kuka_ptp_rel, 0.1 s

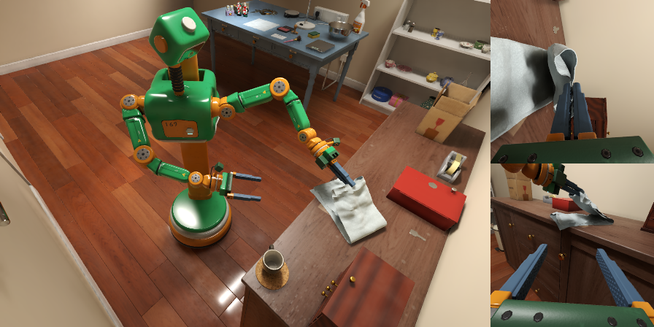R joints 64 -13 -93 60 1 10 -115, 349 302 829, 9 99 -11, 100 -9 0, 80. L joints 9 118 -52 89 -38 -22 76, 394 609 913, 80 55 -26, 21 14 97, 3. Torso joints 634. Camera 908 200 1554, -69 6 -72, 4 100 5

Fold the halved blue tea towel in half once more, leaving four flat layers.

L: PTP_REL {A1 2.21, A2 0.04, A3 -4.06, A4 2.46, A5 -1.71, A6 -2.88, A7 0.85}
L: GRIP(4.2)
